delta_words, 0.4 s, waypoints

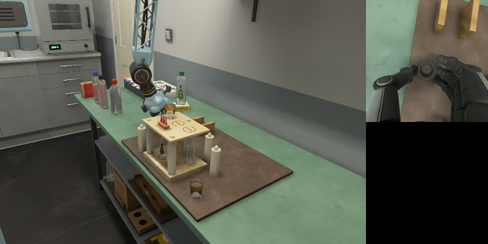R -68 488 1079, 34 91 23, 64 -5 -76, 40, tips 0 -33 176, 30 31 178, 0 30 178, -30 30 178. Base. Camera 550, 1 40 92, 100 -2 0

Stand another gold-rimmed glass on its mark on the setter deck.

R right 0 close 19t500507499i500496499m500496500r500496499
